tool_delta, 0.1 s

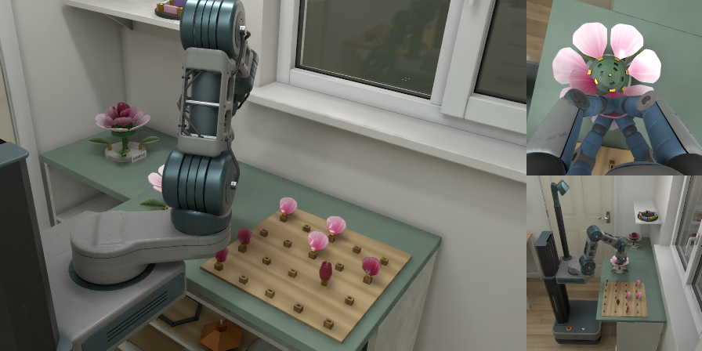R -134 600 1175, -30 92 25, 90 18 40, 5, tips 0 -10 155, 10 0 157, 0 13 156, -13 0 158. Base. Camera 771, 2 47 88, 100 -4 0

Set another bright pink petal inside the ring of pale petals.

R499500502500500500495t500511494i479500486m500481488r524500485 B500500500
